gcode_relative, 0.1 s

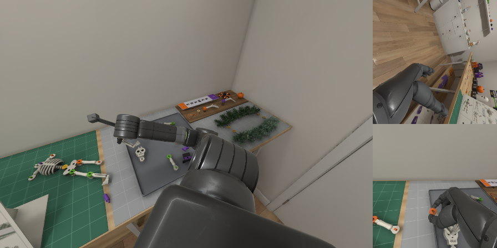R 442 -365 93, 41 17 -89, 39 -92 0, 6, tips 15 31 124, 16 61 125, 6 44 63, -10 42 56, -22 41 51. L 403 609 102, 100 0 -6, 3 -82 57, 96, tips 15 12 123, 21 -106 124, 4 -106 125, -13 -107 122, -28 -104 102. Base. Head -69 41. Camera 31 -78 554, 25 -70 -66, -93 -36 2

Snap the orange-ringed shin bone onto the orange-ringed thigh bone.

T1 G91 G1 X7.4 Y12.1 Z-2.7 A-0.3 B0.1 C3.8 S0.0
T1 M100 (middle) 0.1 1.0 -1.1
T1 M100 (little) -0.4 1.0 -0.9
